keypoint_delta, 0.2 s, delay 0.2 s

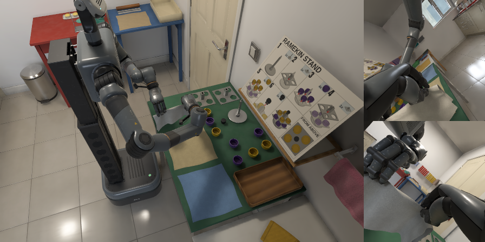R 7 969 929, -9 84 54, -30 -54 79, 0, tips 18 46 120, 25 58 125, 6 57 124, -13 52 121. L -140 975 876, 20 93 -32, -31 37 88, 0, tips 17 -46 121, 25 -59 125, 6 -57 123, -13 -53 121. Base. Camera 1148, -1 77 64, 100 1 0

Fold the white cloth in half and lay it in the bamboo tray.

R500500500500500500500500500t503520490i498481492m500494497r500500500 L500500500t503480490i498519492m500505497r500500500
